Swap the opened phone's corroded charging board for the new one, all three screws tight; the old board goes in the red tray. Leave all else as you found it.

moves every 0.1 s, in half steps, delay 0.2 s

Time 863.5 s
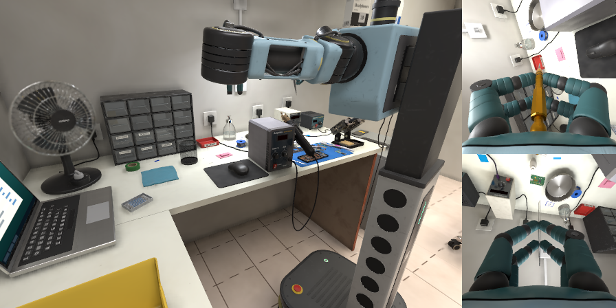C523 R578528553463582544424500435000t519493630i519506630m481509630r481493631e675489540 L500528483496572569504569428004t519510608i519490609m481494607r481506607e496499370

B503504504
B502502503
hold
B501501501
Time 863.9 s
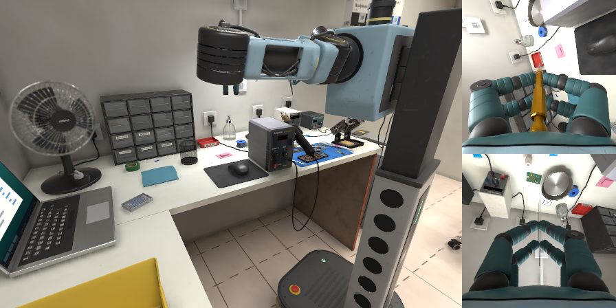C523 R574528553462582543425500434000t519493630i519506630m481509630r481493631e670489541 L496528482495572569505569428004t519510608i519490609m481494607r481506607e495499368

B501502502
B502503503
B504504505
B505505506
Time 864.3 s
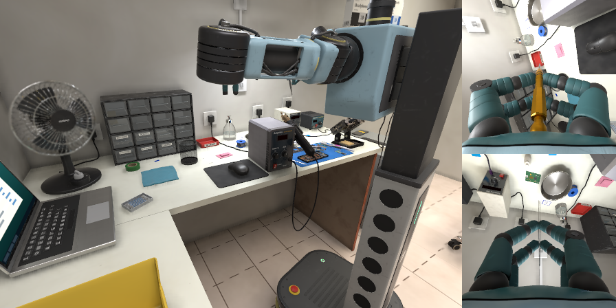C523 R572528552462582543425500434000t519493630i519506630m481509630r481493631e668489542 L495527481495572569505569428004t519510608i519490609m481494607r481506607e494499367

B506506507
B506507508
B507508508
B507509509
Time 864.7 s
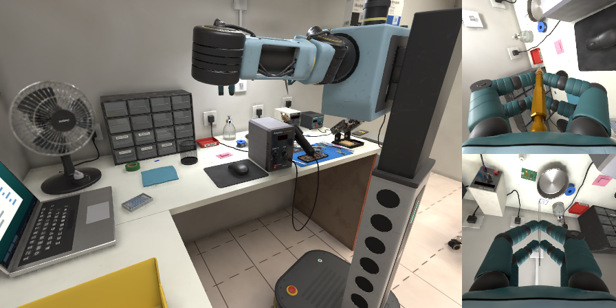C523 R567528552461582542426500432000t519493630i519506630m481509630r481493631e664489543 L491528479494572569507569428004t519510608i519490609m481494607r481506607e492499366

B507509509
B506508509
B506507508
B506507508
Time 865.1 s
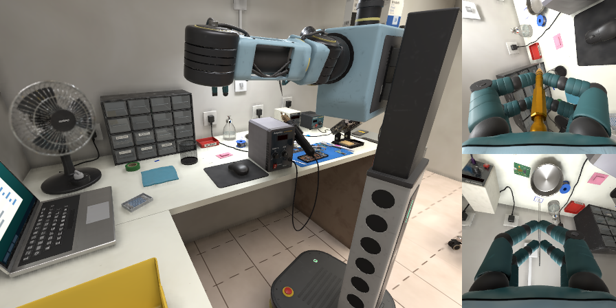C523 R559528550460582541428500430000t519493630i519506630m481509630r481493631e655489544 L485528475492572569509569428004t519510608i519490609m481494607r481506607e489499362

B506507507
B505506506
B504504505
B503503504
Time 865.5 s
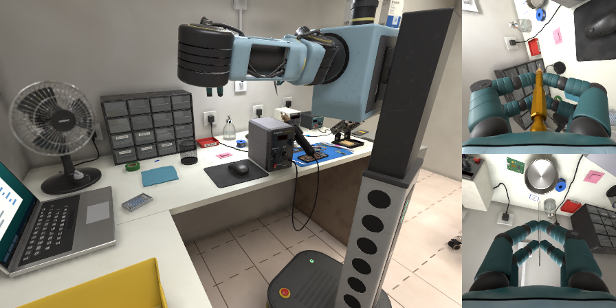C523 R553528549459582540430500429000t519493630i519506630m481509630r481493631e649489545 L480528473491572569510569429004t519510608i519490609m481494607r481506607e487499359

hold
hold
B501501501
B502502503
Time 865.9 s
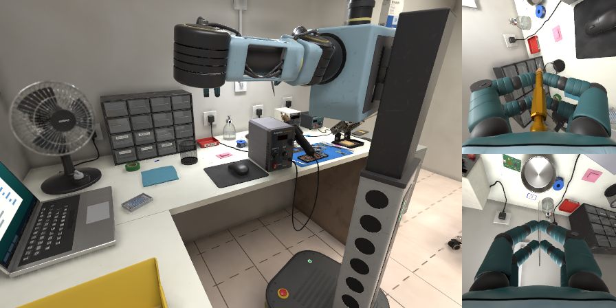C523 R551528549459582540430500428000t519493630i519506630m481509630r481493631e647489545 L479528472490572569511569429004t519510608i519490609m481494607r481506607e486499358

B503503504
B504505505
B505506506
B505507507
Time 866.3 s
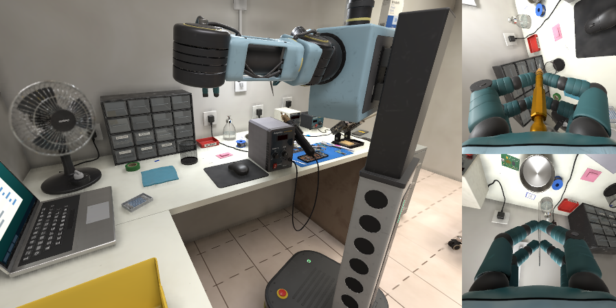C523 R548528549459582540431500428000t519493630i519506630m481509630r481493631e644489546 L477528471489572568511569429004t519510608i519490609m481494607r481506607e485499357

B506507508
B507508508
B507508509
B507508509
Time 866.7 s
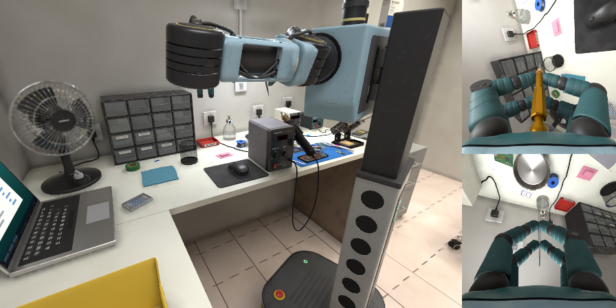C523 R541528547458582539432500426000t519493630i519506630m481509630r481493631e638489546 L472527468488572568513569429004t519510608i519490609m481494607r481506607e483499355

B507508509
B506508508
B506507508
B505506507
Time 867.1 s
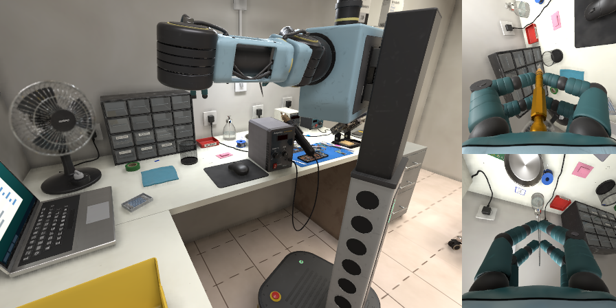C523 R535528545457582538434500425000t519493630i519506630m481509630r481493631e632489547 L467528465486572568514569429004t519510608i519490609m481494607r481506607e481499352

B505505506
B504504505
B503503504
hold
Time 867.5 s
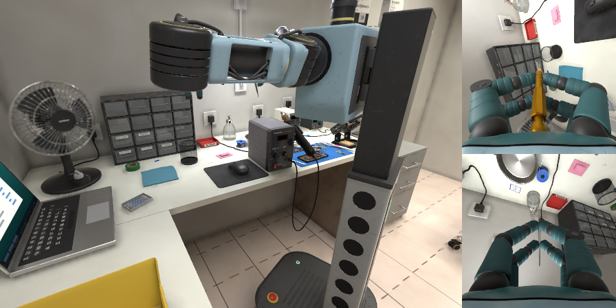C523 R529528544456582537436500423000t519493630i519506630m481509630r481493631e627489547 L463528462485572568516569430004t519510608i519490609m481494607r481506607e479499349

B500501501
Lt500495498i500509493 B501501501
B502502502
B503504503
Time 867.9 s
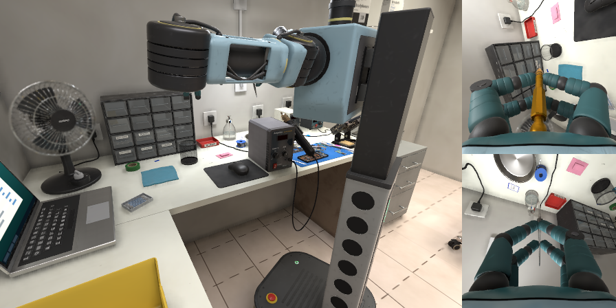C523 R528528543456582537436500423000t519493630i519506630m481509630r481493631e624489547 L463527461484572568516569430004t519511609i519490609m481494607r481506607e479499348

B504505505
B505506507
B506506508
B506507508
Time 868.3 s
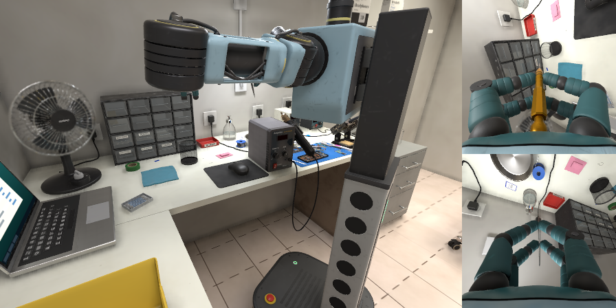C523 R524528542456582536437500422000t519493630i519506630m481509630r481493631e620489548 L459528459484572567517569430004t519510609i519490609m481494607r481506607e477499347

B507508508
B507509509
B507508509
B506508509
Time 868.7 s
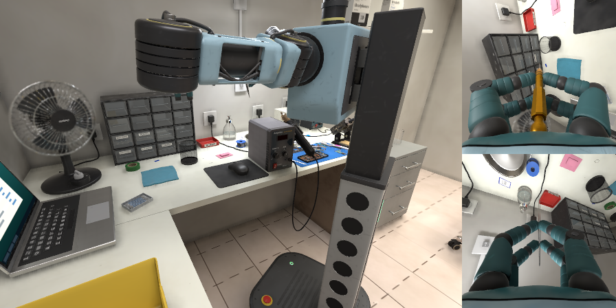C523 R517528540455582535439500421000t519493630i519506630m481509630r481493631e613489548 L455527455482572567519569430004t519510609i519490609m481494607r481506607e475499343

B506508508
B506507508
B506506507
B505505506
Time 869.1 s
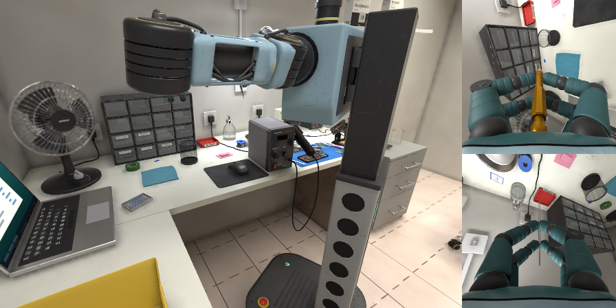C523 R510528537454582534441500419000t519493630i519506630m481509630r481493631e606489548 L450528451480572567521569431004t519510609i519490609m481494607r481506607e473499340

B504504504
B502503503
hold
hold
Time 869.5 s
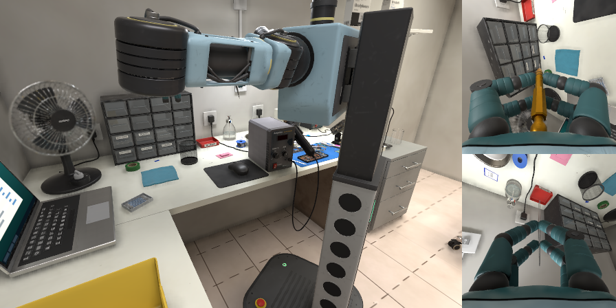C523 R506528536453582533442500418000t519493630i519506630m481509630r481493631e602489548 L447528449480572566522569431004t519510609i519490609m481494607r481506607e472499338

B501501501
B503503503
B504504505
B504505506
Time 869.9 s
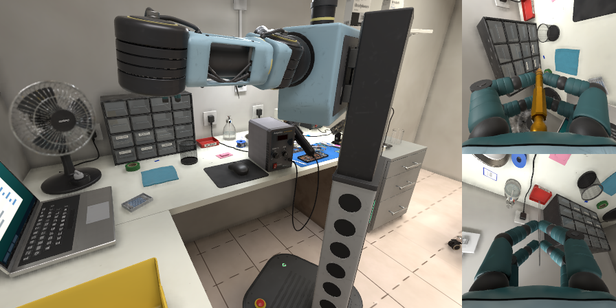C523 R506528536453582533442500418000t519493630i519506630m481509630r481493631e602489547 L447527449479572566522569431004t519510609i519490609m481494607r481506607e472499338

B505506506
B506507507
B506507508
B506508509
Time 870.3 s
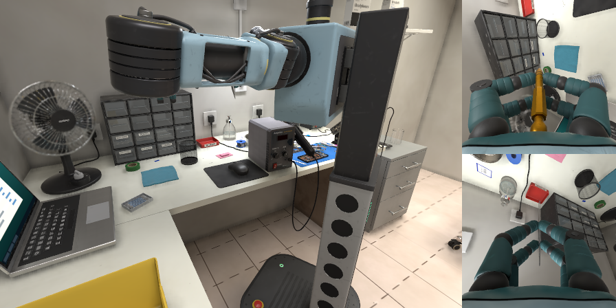C523 R501528534453582532444500417000t519493630i519506630m481509630r481493631e597489547 L443528446478572566523569432004t519510609i519490609m481494607r481506607e470499336

B507508509
B507508509
B507508509
B507508508
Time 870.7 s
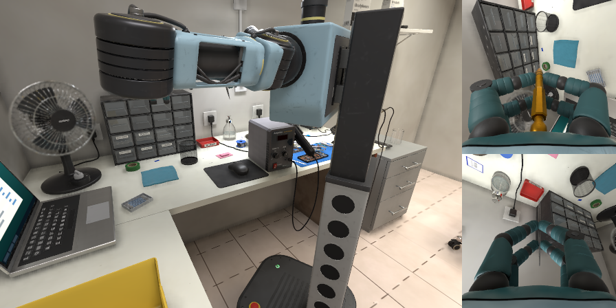C523 R493528531452582531446500416000t519493630i519506630m481509630r481493631e588489547 L438528441476572565525569432004t519510609i519490609m481494607r481506607e468499331

B506507507
B505506507
B504505506
B503504504
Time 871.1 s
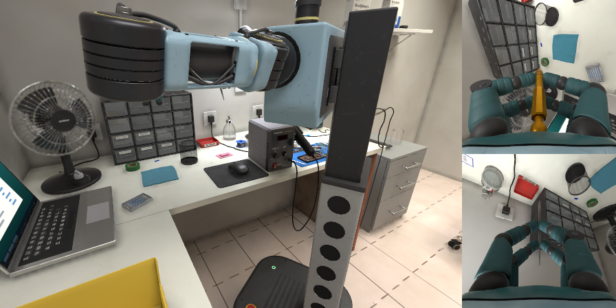C523 R487528528451582530448500415000t519493630i519506630m481509630r481493631e583489546 L434528438475572565526569433004t519510609i519490609m481494607r481506607e467499329

B502502503
hold
B501501501
B501502501
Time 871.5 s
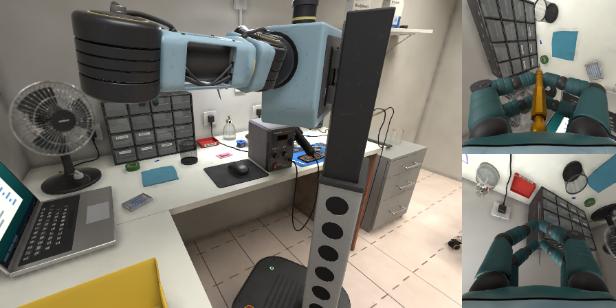C523 R484528527451582529449500414000t519493630i519506630m481509630r481493631e579489546 L432528435474572564527569433004t519510609i519490609m481494607r481506607e466499327

Lt500495496i500508494 B502503503
B504504504
B505505505
B505506507
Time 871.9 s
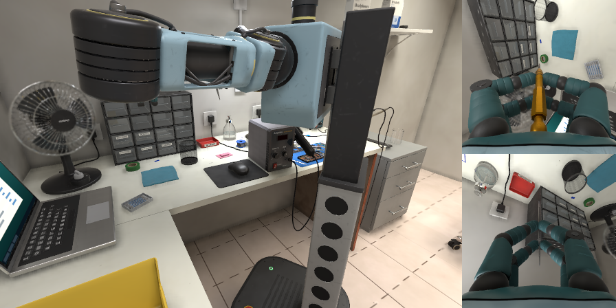C523 R482528526451582529449500414000t519493630i519506630m481509630r481493631e577489546 L431527434474572564527569433004t519510609i519490609m481494607r481506607e465499326

B506507508
B506507508
B507508508
B507508509
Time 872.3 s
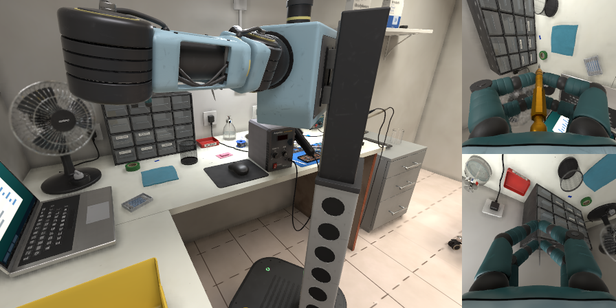C523 R477528523450582528451500413000t519493630i519506630m481509630r481493631e571489545 L427528430472572564529569434004t519510609i519490609m481494607r481506607e464499323

B507508509
B506508509
B506508508
B506507508
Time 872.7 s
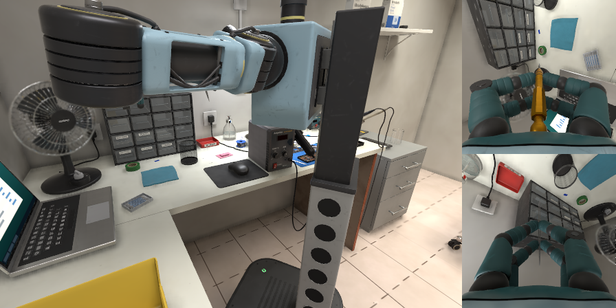C523 R470528520449582527453500411000t519493630i519506630m481509630r481493631e563489544 L423528426471572563531569435004t519510609i519490609m481494607r481506607e462499319

B505506507
B504505506
B503504504
B503502502
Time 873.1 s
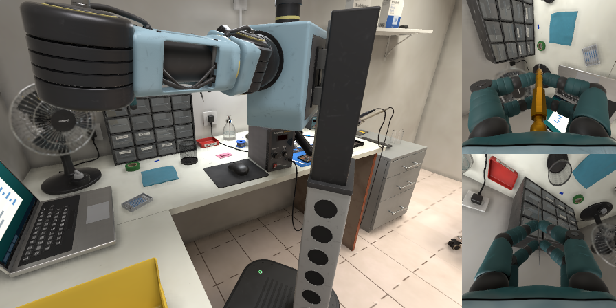C523 R465528517449582526455500411000t519493630i519506630m481509630r481493631e559489543 L420528422470572562532569435004t519510609i519490609m481494607r481506607e461499316

hold
B501500501
B501501502
B502503503
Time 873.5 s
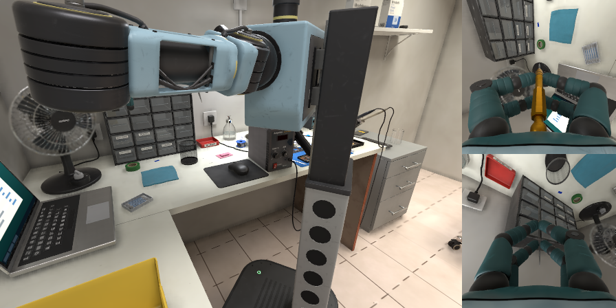C523 R463528516449582526456500410000t519493630i519506630m481509630r481493631e556489543 L419528421469572562532569435004t519510609i519490609m481494607r481506607e461499315

B503504504
L500500498 B504505505
B505506507
B506508508
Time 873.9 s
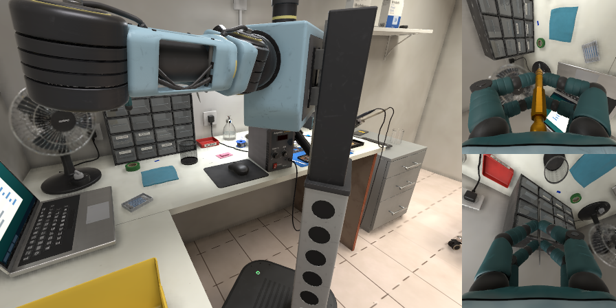C523 R461528515448582525456500410000t519493630i519506630m481509630r481493631e554489542 L418527419469572562533569436004t519510609i519490609m481494607r481506607e460499314

B507508509
B508509510
B509510511
B509511512
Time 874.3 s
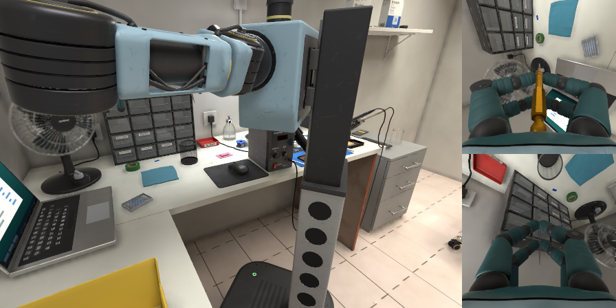C523 R454528511448582524459500409000t519493630i519506630m481509630r481493631e546489541 L413528414467572561534569437004t519510609i519490609m481494607r481506607e459499310

B510512513
B510512514
B511513514
B511513514
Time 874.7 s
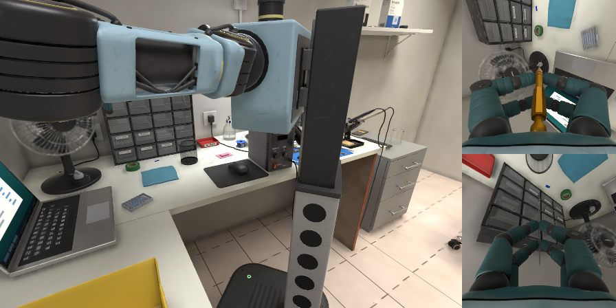C523 R445528505447582522462500407000t519493630i519506630m481509630r481493631e536489538 L407528407465572560537569438004t519510609i519490609m481494607r481506607e457499304

B512514514
B512514515
B512514516
B511514516
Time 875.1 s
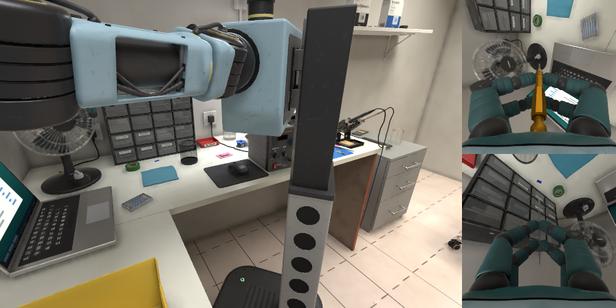C523 R436528499446582520466500406000t519493630i519506630m481509630r481493631e527489535 L402528399463572558539569439004t519510609i519490609m481494607r481506607e455499299

B511514515
B511513514
B511513514
B511513514
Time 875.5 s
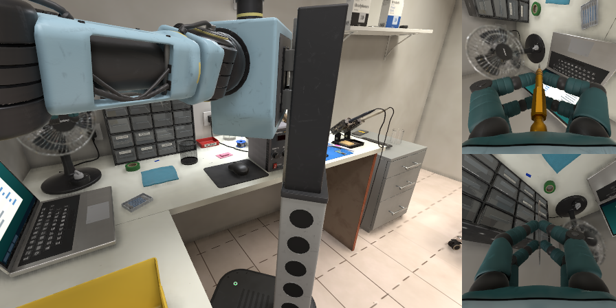C523 R425528491445582517470500405000t519493630i519506630m481509630r481493631e515489531 L396528390460572557542569441004t519510609i519490609m481494607r481506607e454499292

B511512514
B510511513
B509511512
B509511511
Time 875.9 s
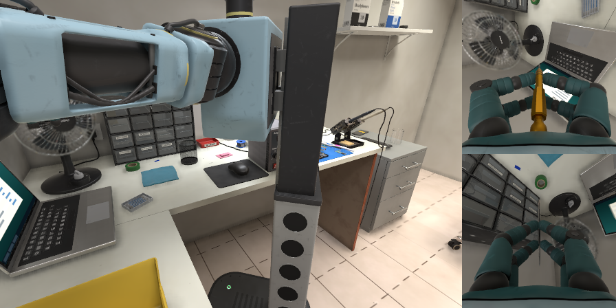C523 R415528482445582515474500403000t519493630i519506630m481509630r481493631e501489527 L390528380458572555544569443004t519510609i519490609m481494607r481506607e452499285

B508509510
B507508509
B506507508
B505506507
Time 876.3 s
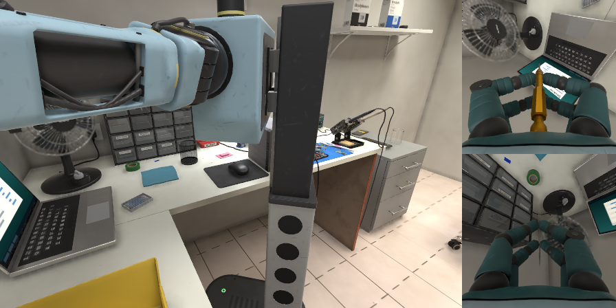C523 R408528476444582513477500403000t519493630i519506630m481509630r481493631e493489523 L386528373456572554546569444004t519510609i519490609m481494607r481506607e451499280

B504505506
B503504504
B503503503
hold
